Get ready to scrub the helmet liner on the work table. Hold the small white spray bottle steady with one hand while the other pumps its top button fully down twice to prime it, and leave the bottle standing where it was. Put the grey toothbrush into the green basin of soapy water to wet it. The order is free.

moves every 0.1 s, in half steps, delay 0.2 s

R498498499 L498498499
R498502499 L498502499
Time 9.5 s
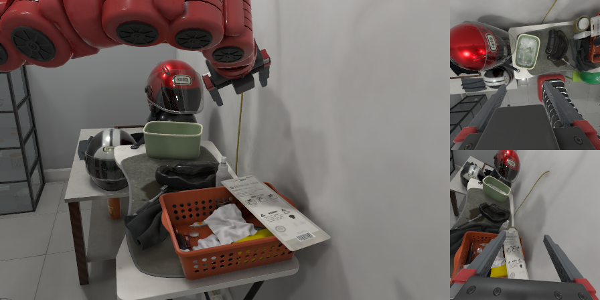C523 R508536407515552584589456511080e449504348 L440509544500600500530500405080e395447525

R498514499e503516497 L498514499e504516499
R498532499e502534499 L498532499e504534499
R498548499e502548499 L498548499e504548499
R498554501e502550499 L499554498e504552499
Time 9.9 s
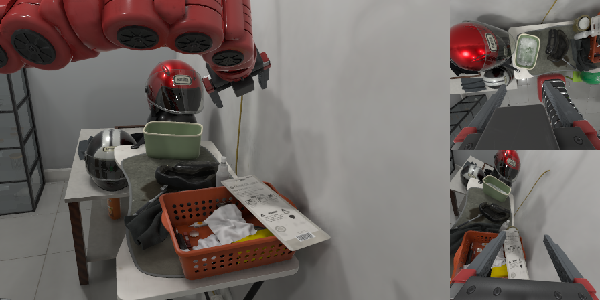C523 R508538407515552584589456511080e449505348 L440511544500600500530500405080e395448525

R498554499e501550498 L498554499e504552499
R498550499e501548498 L498550499e504550499
R498546499e501546498 L496546499e504546499
R498546499e502548499 L498546499e504548499
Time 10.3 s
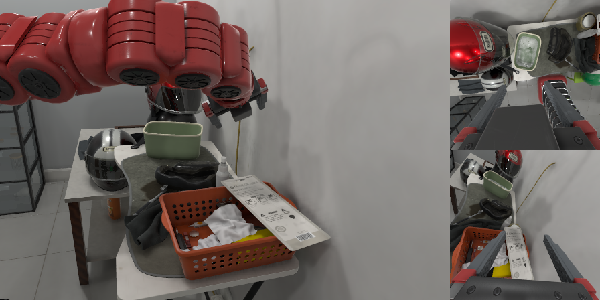C523 R508548407515552584589457511080e449515348 L440521543500600500530500405080e395457525

R498546499e502548499 L498546499e504548499
R498538499e503544497 L498540499e504544501
R498524499e503530497 L498524499e504532501
R498508499
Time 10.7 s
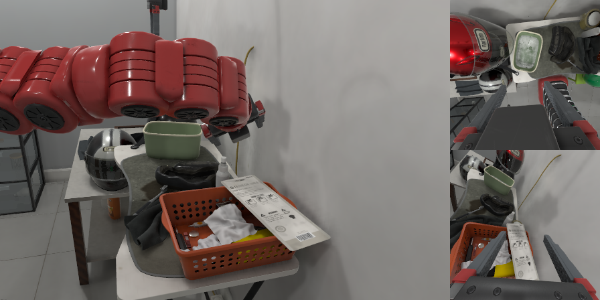C523 R508557407515552584589456511080e449524348 L440531543500600500530500405080e395467525

hold
hold
hold
hold
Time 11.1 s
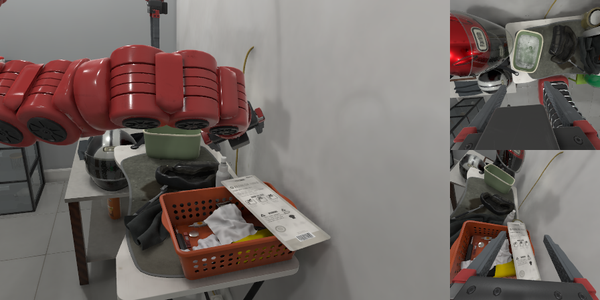C523 R508559407515552584589456511080e449528348 L440533543500600500530500405080e395471525

R497500505500502500460 L503508495497502497482
R495502512499506502460 L507522488492504492500
R493504520498510507460e492520546 L515542479483506484500
R492508531496514509460e490530571 L523558469476510480500
R492512539495520512460e485530591 L531568463472512474500
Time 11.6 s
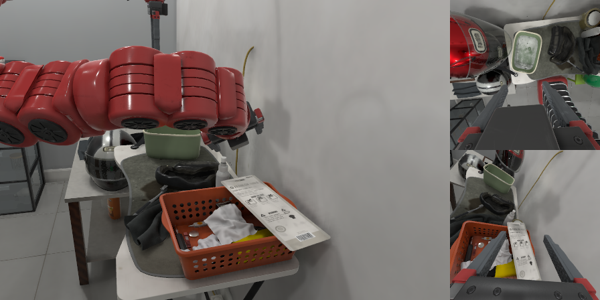C523 R508560407516553583590457510076e448529350 L441534543502600498529497404066e394473526

R491516544493524514460e483528600 L536572455474514472500e482576511
R490518546494524516460e478520595 L538572450475514469500e481572505
R489518544492524517500 L541572445478516471500
R489514542493522514500 L543568443482516470500
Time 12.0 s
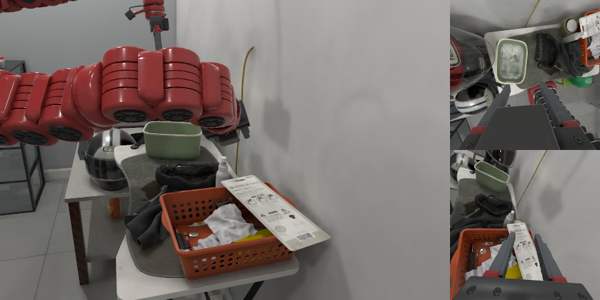C523 R507562414521556580593464500040e445534365 L447547536515597481520478405062e391486529

R490514540493522512500 L540566442484516471500e500590485
R491514536495520512500 L539560446486516473500e507600471
R492512531495518512500 L535554445489516476500e519600464
R493510527494516510500 L534550448492514479500e518584460
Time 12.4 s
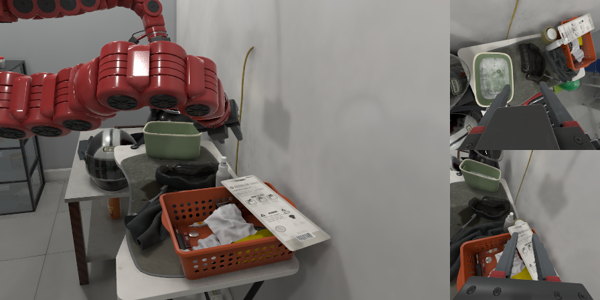C523 R505565422527562574595473487022e440536381 L455561526530589466505463407062e389500528

R493512529494516510500e487508543 L539550444496514478500e523576454
R489514536495520512500e483514546 L544558434497516474500e525580446
R489516542493522514500e482514550 L552562424499520471500e535586429
R489514544493524514500 L555560419500520471500e544590416
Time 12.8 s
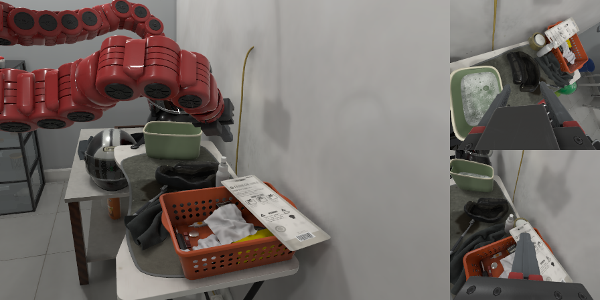C523 R504568428531567568595479478000e437536390 L462571516539582457490458410062e392517521

R491516542493524514500 L554560415505520472500e548588408
R489516542493524514500 L553560413507518473500e542582408
R489516542493524514500 L555558411511520472500
R487516545493524514500 L555554411513520472500
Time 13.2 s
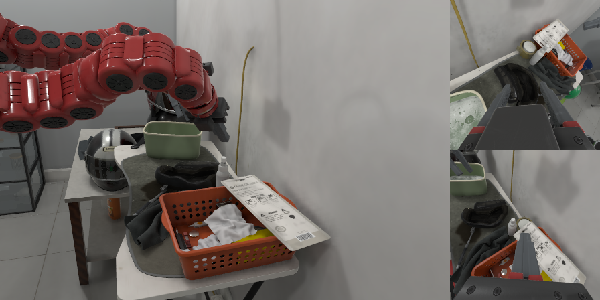C523 R503571435533572561593486466000e433538400 L471581504546574451472460413062e400534506

R487516543493524514500 L555548413515518471500e521550432
R487514543493524514500 L557546410517516473500
R488512539493524514500 L556544408520516474500
R489512536495522512500 L559538412521516471500
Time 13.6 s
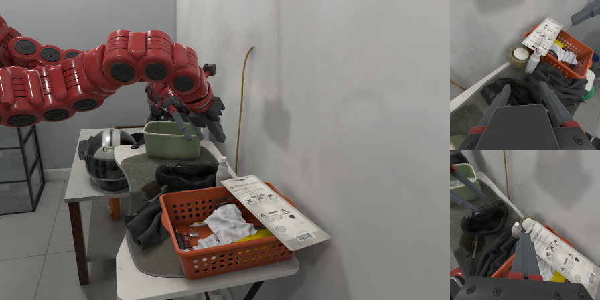C523 R500575445535578552587494451000e429536409 L483594485553568450453474416062e405544493

R489510530494518510500 L550532422520514476500
R491508521496512507500 L536522443516510481500
R495502512 L522510467509504487500
L510502483
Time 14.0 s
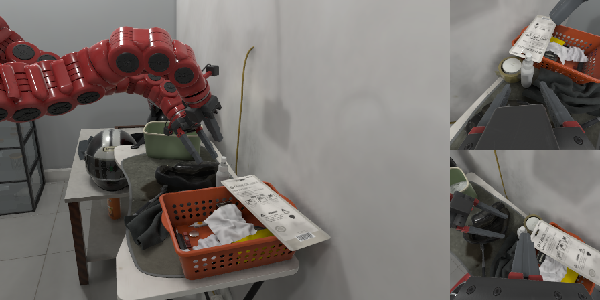C523 R499578452535583544579499439000e427535416 L493603469558565451441493420062e408550482

R498498501
hold
L498496501502500499500
R499498498500502500500
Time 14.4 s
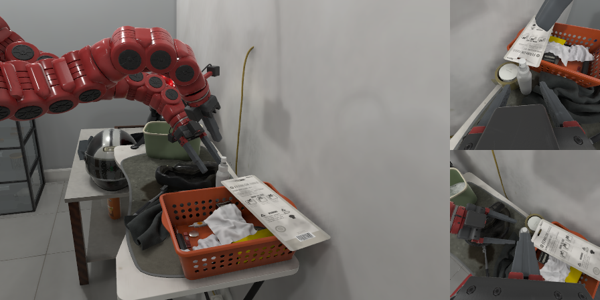C523 R498579454534584542578500437000e427534417 L496605464561564453439499421062e408552479

hold
hold
hold
hold
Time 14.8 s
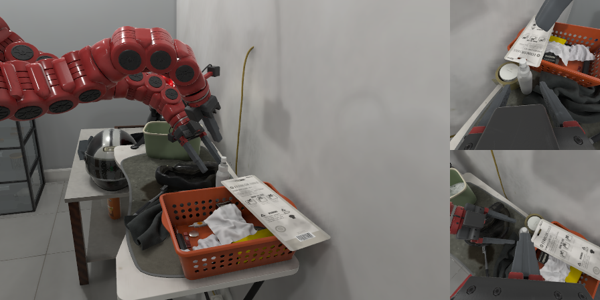C523 R498579454535584542577500436000e427534417 L496605464561564453439500421062e408551478

R496496499 L498496499
L497494497
hold
R498496499
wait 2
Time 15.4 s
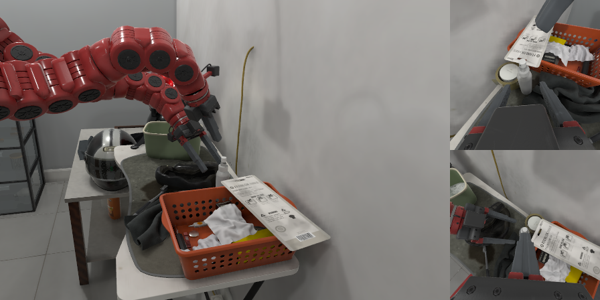C523 R498578454535584542577500436000e427534417 L496604464561564453439500421062e408551478

R505510505 L510506491
R512524513 L520518480500500500496
R518542522 L530532473
R522550527502498499500 L532538473
R524546527 L530534480
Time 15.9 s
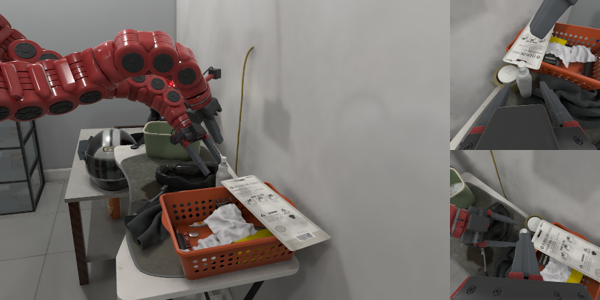C523 R500581455535584541577500436000e428535416 L499606462561564453439500421062e410551480

R518536520 L527524484
R507522511 L516510490
R501508504
L498498499500498500500
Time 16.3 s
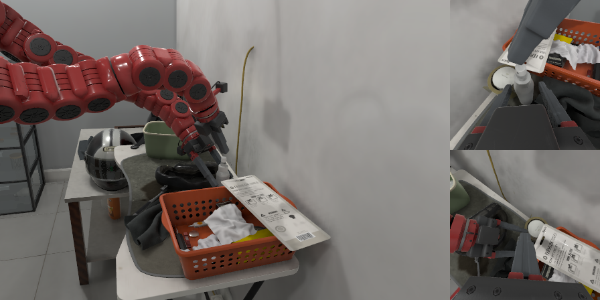C523 R504590460534584542578500437000e433538413 L505613458561564453439500421058e416550485

L496498499500498500475
hold
L498498499
hold
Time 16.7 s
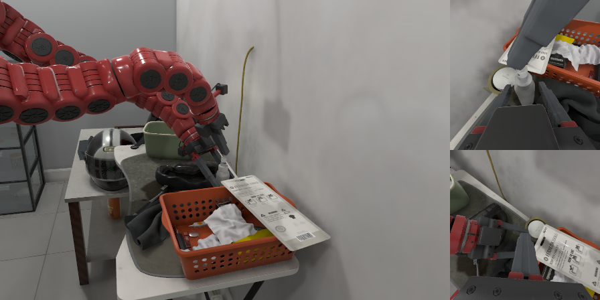C523 R504591460535584542577500437000e434539413 L505613458561564453440500420053e417550484

hold
hold
R498498499 L495498497500500500494
hold
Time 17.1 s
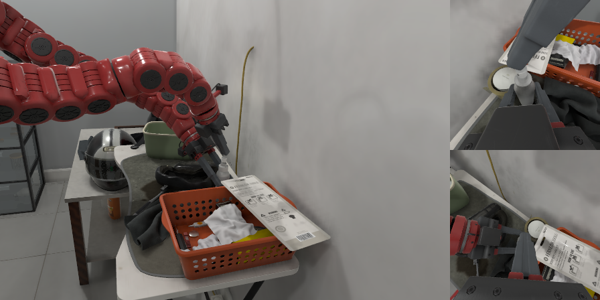C523 R504591460535584542578500437000e434539413 L505613458561564454440500420037e417550484

hold
hold
L498496499
hold
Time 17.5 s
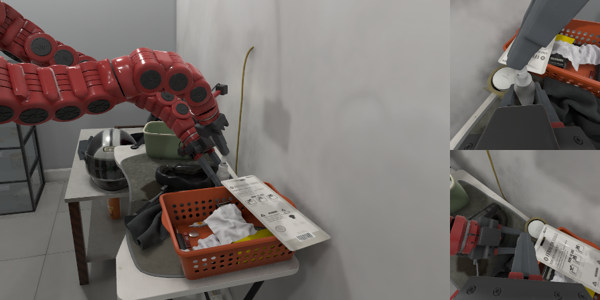C523 R504591460535584542578500437000e434539413 L505613458561564454440500420037e417550484

R498502499
R498512499501502502500
R497520497
R497524497
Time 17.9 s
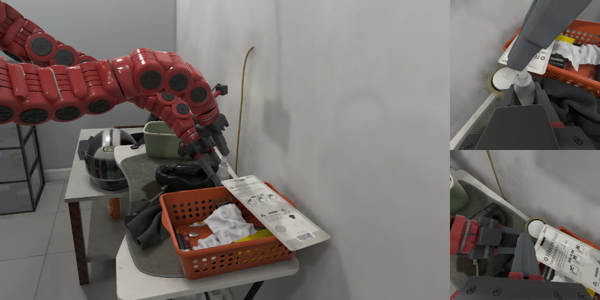C523 R504591460535584542578500437000e434539413 L505613457561564454440500420037e417550484

R497524497
R497524497498500501500
R497524497 L498496499
hold
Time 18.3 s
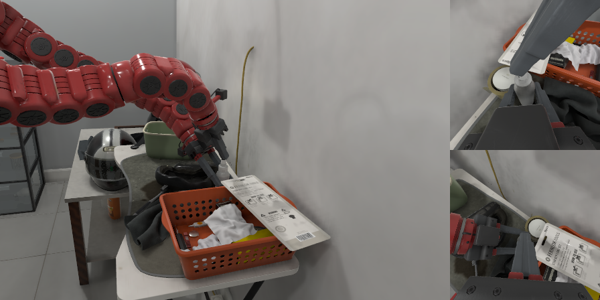C523 R504594460535583543577501436000e434541412 L505613457561564454440500420037e417550484

hold
R499510498
R500498500
R501486502
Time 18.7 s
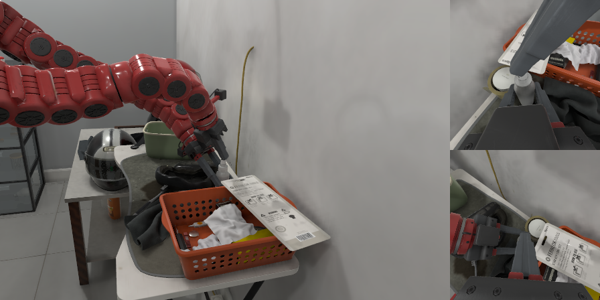C523 R504594460535583543577500436000e433541412 L505613457562564454440501420037e417550484

R498482501
R498486501
hold
R498506499
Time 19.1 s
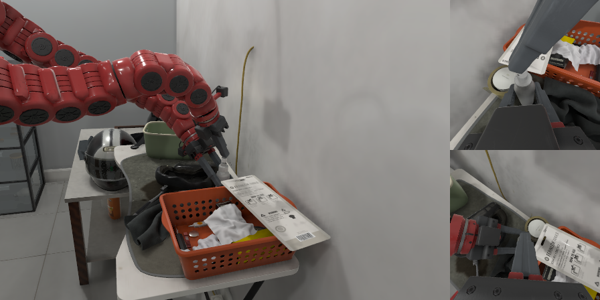C523 R504592460534584542577500436000e434540413 L505613458561564454440500420037e417550484

R497520497
R497528497
R495528497
R495526497
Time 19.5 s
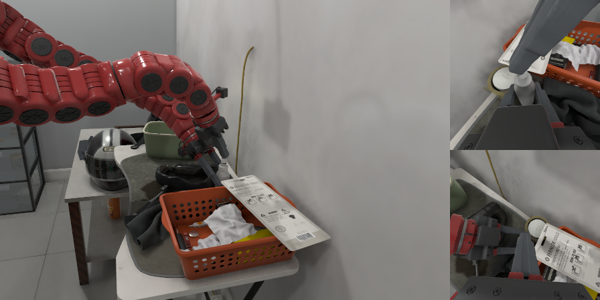C523 R504593460535584542577500436000e434540413 L505613458561564454440500420037e417550484

hold
hold
hold
R499506496
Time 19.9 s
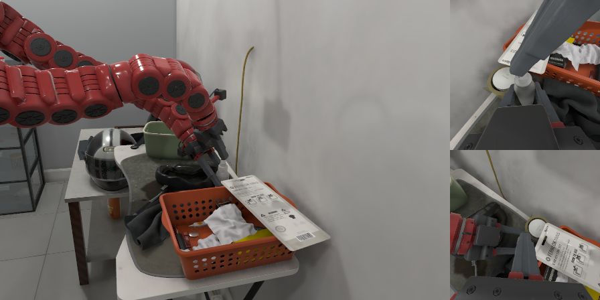C523 R504594460536583543577500436000e433541413 L505613457562564454440500420037e417550484

R499486496 L498496499500502500525
R500448492
R501420479498500501540 L498496501498500501500
R507414450500500500540 L496496499
R511434416500500500540
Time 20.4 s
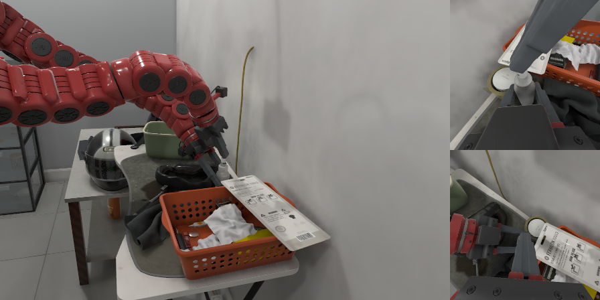C523 R504591459534584542577500436000e434539413 L505613458561564454439501421041e417550484

R517464392500500500540e518486452 Le502500499
R520484383500500500540e520498443 L496496499e500500500
R521494378502500499537e526504433 L489486505e493496506
R522494380e529508430 L476474513e478490510
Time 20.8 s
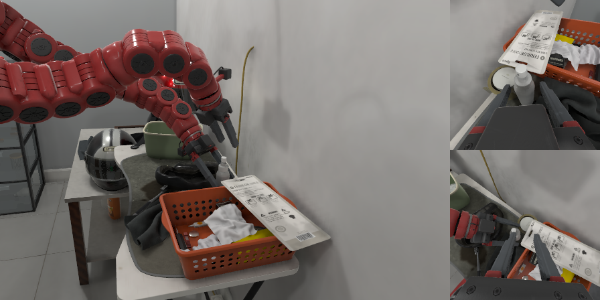C523 R506579447535584542577500436043e435535410 L505613458561564453439500420062e417550484

R518496390 L463456522
R515494403 L452442529500500500500
R513496418 L465430524501500498474e459464509
R510498437 L492430508502500493500e483484467
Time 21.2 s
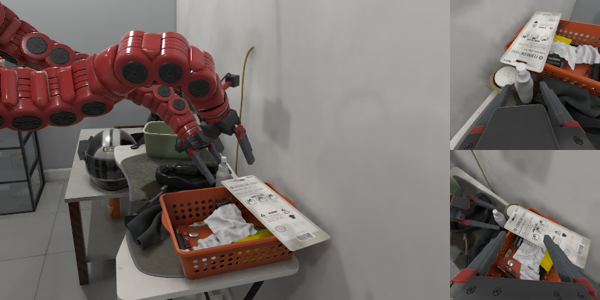C523 R510578425535583543577501436080e438536398 L502610460561564454440500420062e413548485

R506498453 L500454500500496494500e497514418
R506498461 L475500507497486505500e494528394
R505498464501500498500 L456522506497484511500e492522407
R504496468 L462516504498484509500e491510434
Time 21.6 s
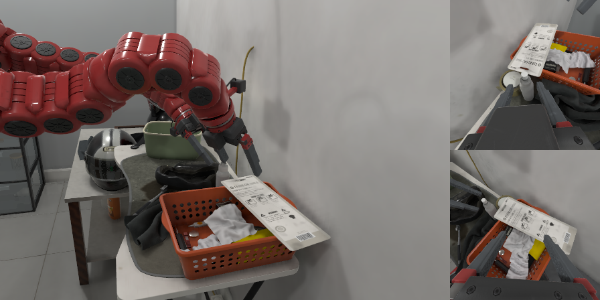C523 R512578412535583543577501436080e442536389 L499597463564562455441503420042e408545480

R504496468 L473502499499488504500e495504452
R508496454 L476502494499484504500e493504444
R514496422 L473506493500474506500e485510421
R518496396 L469512485498464509500e477512407
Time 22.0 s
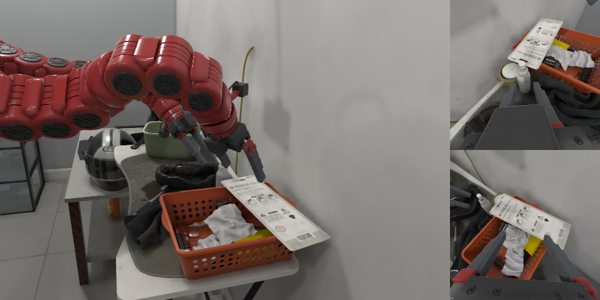C523 R513578406536583544577500436080e443537384 L493600464565565460449498414036e406547465

R516498384502500499500 L466514480498458509500e469512401
R513498395 L466514480498458509500e465508408
R510496421 L467514484500458508500e463508415
R507494450 L466516482500458508500e462508421
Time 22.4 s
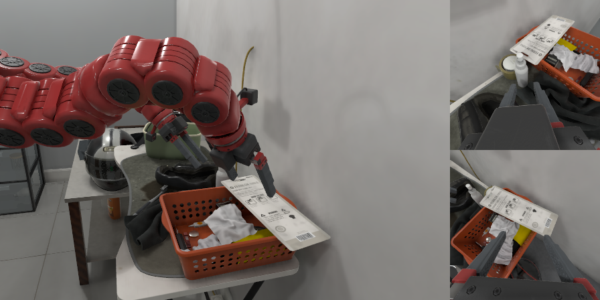C523 R517578389536582544577500436080e446536370 L487602462569567473468495405036e402548449

L465516485500458508500e459508426
L465514485500458506500e459506432
L465512487500458506500e461504438
L466514482498458507500e462504444
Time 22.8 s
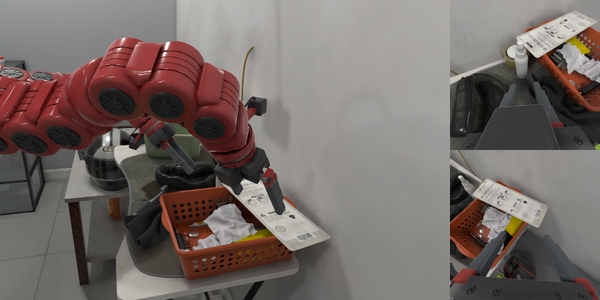C523 R518578377536582544577501436080e448534359 L481606459570571491495493400036e395550434

L464512483498456507500e468504449
L464514483498458507500e469504454
R498498501 L462512483500458506500e475508459
L462514483500458508500e476514465
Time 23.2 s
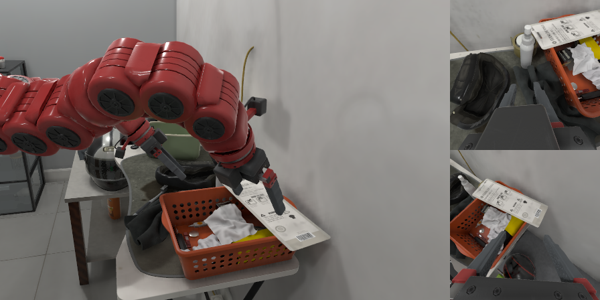C523 R518578377536582544577501436080e448535359 L474609457566575509523492403036e388550423

L462514483498458507500e478520473
L463514485498458507500e482526480
L461512486498458507500e490528486
L461512486498458507500e497524488
